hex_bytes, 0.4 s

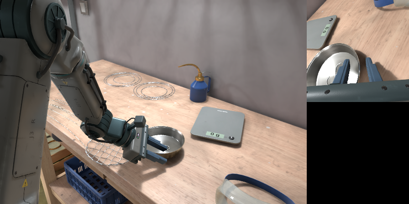R 22 492 612, 78 61 15, -6 31 -95, 34. Camera 527, 0 46 89, 100 1 0

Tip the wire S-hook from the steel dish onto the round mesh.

800800800800800800FFE
